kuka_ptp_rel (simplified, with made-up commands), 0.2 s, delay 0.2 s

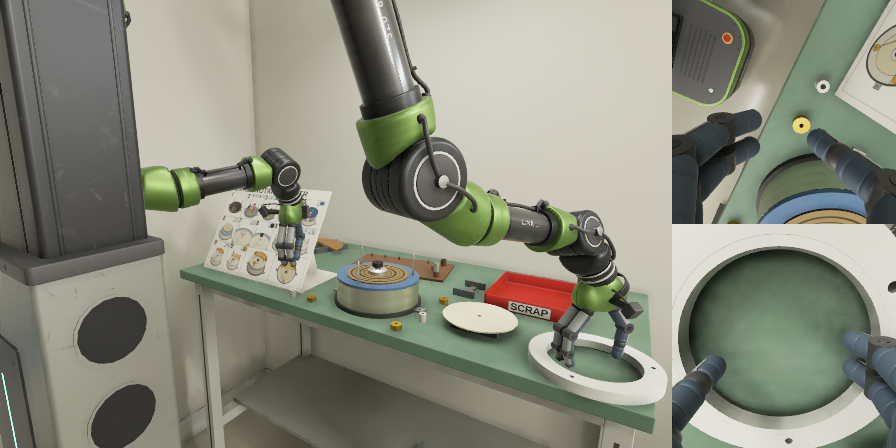R joints 28 13 65 -17 -41 -154, 528 -482 30, -1 0 -100, -71 71 1, 87, tips 0 -53 146, 12 51 147, -12 52 147. L joints -17 -11 109 -25 -67 -140, 438 156 125, -2 0 -100, 94 34 -2, 34, tips 0 26 145, 12 -25 147, -12 -25 147. Torso joints 826. Base. Camera -277 -501 409, 79 58 -20, 59 -81 -1

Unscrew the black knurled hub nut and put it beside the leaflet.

R: PTP_REL {A1 -1.63, A2 1.05, A3 -0.15, A4 -8.46, A5 -6.22, A6 15.68}
R: GRIP(93.3)
L: PTP_REL {A1 -2.57, A2 7.36, A3 -7.17, A4 1.77, A5 0.54, A6 -3.06}
L: GRIP(34.2)
